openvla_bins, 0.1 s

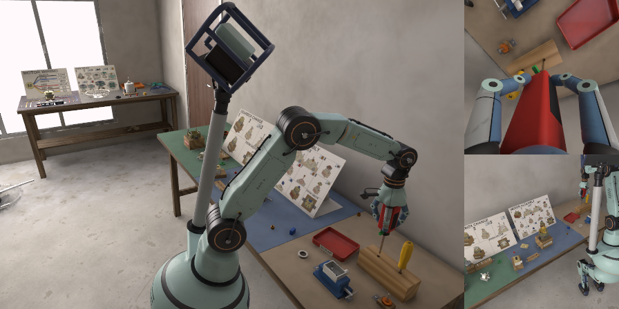R 518 232 1027, 4 92 39, 51 -36 78, 39, tips 0 -28 146, 21 13 144, -26 16 146. Base. Camera 865, 1 -90 -43

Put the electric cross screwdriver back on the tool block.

128 132 129 128 128 128 43 128 128 128 128 128 128 128 128 128 128 128 128
